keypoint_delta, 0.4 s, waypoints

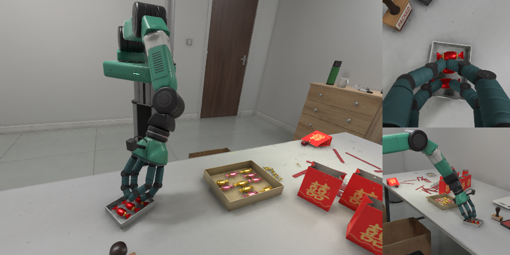R -115 353 370, -27 85 -45, -86 0 51, 0, tips 18 -6 146, 18 7 146, -18 12 147, -18 -14 148. Camera 393, 3 39 92, 100 -8 0

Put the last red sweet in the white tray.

R500503500504500498496500502t500500499i500498499m500494498r500507497
